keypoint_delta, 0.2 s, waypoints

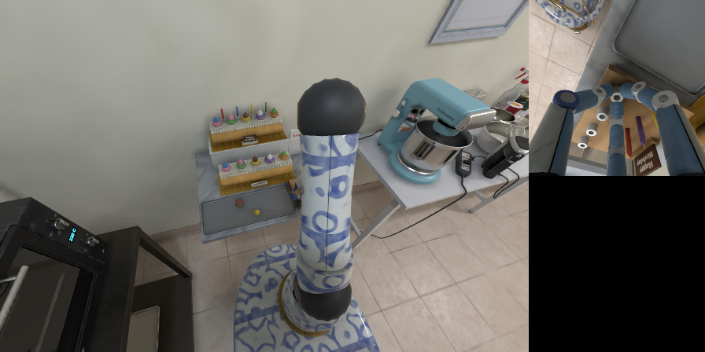R 162 686 431, 0 100 -1, -25 1 97, 11, tips 0 -13 147, 11 6 146, -12 7 146. Base. Head -14 51. Camera 723, 0 78 63, 100 0 0

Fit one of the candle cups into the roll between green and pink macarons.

R500500500498501510503500489t500505498i493496496m507496496 B500500500 E501500
